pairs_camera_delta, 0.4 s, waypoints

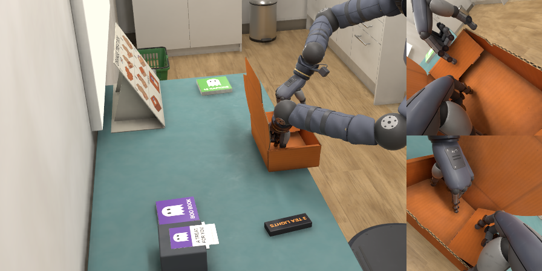R 296 -66 1862, 15 87 48, -94 27 -21, 58, tips 15 -2 124, 16 98 125, 6 44 74, -10 40 66, -21 39 59. L 240 51 1771, -7 86 50, 0 50 -87, 63, tips 17 7 124, 15 -98 126, 6 -44 67, -10 -41 59, -21 -40 54. Base. Camera 952, -4 -87 -50

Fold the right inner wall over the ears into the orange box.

R: position x=+0 y=+3 z=+10 rotation rx=+7.1 ry=+5.5 rz=-2.2 grip=-1 thumb thumb_x=+0 thumb_y=+0 thumb_z=+0 index index_x=+0 index_y=-1 index_z=+0 middle middle_x=+0 middle_y=+0 middle_z=+0 ring ring_x=+0 ring_y=+0 ring_z=+0 little little_x=-1 little_y=+0 little_z=+0 | L: position x=-1 y=+11 z=+3 rotation rx=-0.3 ry=+0.3 rz=-0.3 grip=-14 thumb thumb_x=-2 thumb_y=-9 thumb_z=+2 index index_x=+0 index_y=+5 index_z=+1 middle middle_x=+0 middle_y=+0 middle_z=-3 ring ring_x=+0 ring_y=-1 ring_z=-3 little little_x=+0 little_y=-1 little_z=-1 | base forward=+0 left=+0 turn_left=+0.0
